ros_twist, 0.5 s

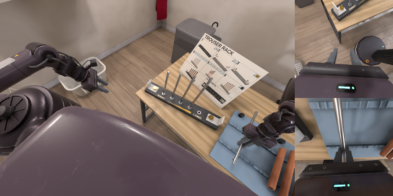R 433 -343 70, -33 4 -94, -14 -99 1, 11. L 301 414 190, 35 -36 -87, -71 -71 1, 41. Base. Head 31 60. Camera 111 35 697, 43 26 -87, 51 -86 0

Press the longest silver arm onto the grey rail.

right_twist: {linear: {x: 0.055, y: 0.109, z: 0.052}, angular: {x: 0.03, y: -0.94, z: 0.58}}
right_gripper: {position: 0.000}
left_twist: {linear: {x: 0.000, y: 0.000, z: 0.000}, angular: {x: 0.00, y: 0.00, z: 0.00}}
left_gripper: {position: 0.041}
cmd_vel: {linear: {x: 0.000, y: 0.000}, angular: {z: 0.000}}
head: {pan: 0.00, tilt: 0.00}
